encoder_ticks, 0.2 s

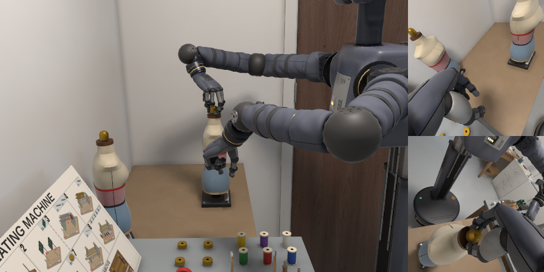R joints 86 46 -74 80 123 -107 -92, 492 -235 355, 0 0 -100, -72 70 0, 23, tips 15 27 124, 24 65 126, 6 66 125, -10 40 66, -21 40 59. L joints 85 59 -94 122 76 -46 37, 460 121 262, -15 -21 -97, -82 57 0, 10, tips 14 -29 124, 15 -66 126, 6 -44 74, -10 -40 66, -21 -39 60. Torso joints 715. Base. Camera 488 1152 680, 3 -96 -29, -100 -2 -3
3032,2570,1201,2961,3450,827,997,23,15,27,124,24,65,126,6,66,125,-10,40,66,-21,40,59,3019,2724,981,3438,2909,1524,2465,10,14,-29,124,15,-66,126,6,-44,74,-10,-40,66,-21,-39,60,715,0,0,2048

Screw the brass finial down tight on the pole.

3023,2634,1207,3024,3453,944,1152,7,16,36,122,23,60,124,6,63,124,-10,40,63,-21,40,57,3017,2725,980,3438,2907,1526,2466,10,14,-29,124,15,-65,126,6,-44,74,-10,-40,66,-22,-39,59,716,0,0,2048
